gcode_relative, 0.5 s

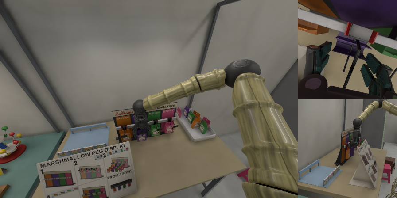R 600 50 171, 0 0 -100, 23 -97 0, 82. Base. Camera 140 -1 760, 84 0 -55, 0 -100 0

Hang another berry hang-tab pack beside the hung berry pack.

G91 G1 X8.5 Y-18.7 Z71.7
